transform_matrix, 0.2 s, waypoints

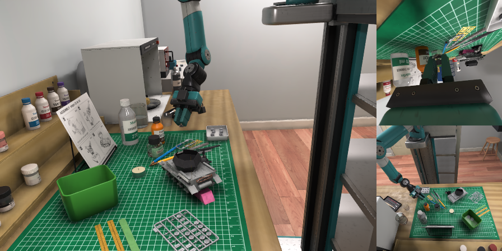R 584 -52 67, 23 68 -70, -94 33 1, 13. Camera 442 835 394, 12 -93 -36, -99 -11 -6
matrix: -0.238 -0.943 0.232 0.584 -0.659 0.332 0.675 -0.052 -0.714 0.008 -0.700 0.067; gripper: 0.013

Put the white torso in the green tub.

matrix: -0.280 -0.934 0.223 0.603 -0.706 0.358 0.611 -0.005 -0.650 0.013 -0.760 0.091; gripper: 0.011
